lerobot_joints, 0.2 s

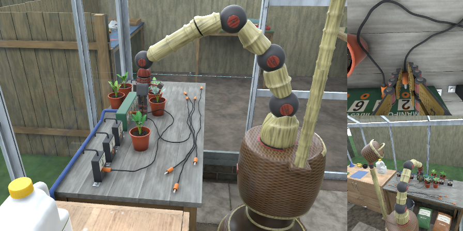R joints -1 22 15 84 1 55 -3, 679 10 48, 6 1 -100, -6 100 1, 13. Torso joints 58. Base. Camera 343 1242 691, 13 -88 -45, -99 -15 0
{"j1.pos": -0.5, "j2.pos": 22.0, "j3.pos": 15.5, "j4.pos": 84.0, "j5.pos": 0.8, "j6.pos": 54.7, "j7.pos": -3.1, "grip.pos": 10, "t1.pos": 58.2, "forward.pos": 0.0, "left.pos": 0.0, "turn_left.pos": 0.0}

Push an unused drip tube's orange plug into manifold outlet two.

{"j1.pos": -0.7, "j2.pos": 23.3, "j3.pos": 15.0, "j4.pos": 82.4, "j5.pos": 0.1, "j6.pos": 55.6, "j7.pos": -3.1, "grip.pos": 0, "t1.pos": 58.2, "forward.pos": 0.0, "left.pos": -0.1, "turn_left.pos": 0.0}
